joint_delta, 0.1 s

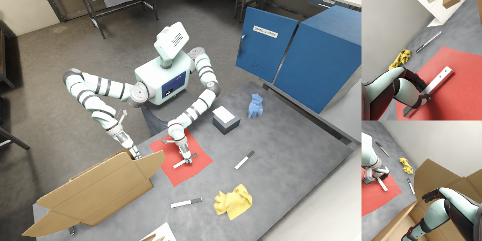R joints 69 147 -53 128 139 -55 22, 358 -431 226, 0 0 -100, 100 0 0, 81, tips 13 -10 103, 18 89 104, 3 90 105. L joints 110 -3 -85 67 85 -90 118, 477 -232 17, 0 0 -100, -99 15 0, 11, tips 13 -27 104, 18 -51 105, 4 -51 105. Torso joints 175. Base. Camera 822 -480 925, -50 35 -79, 65 75 -7

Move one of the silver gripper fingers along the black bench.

Rt500500500i500500500 L499497499497498501500489t502482493i499511496m500508496
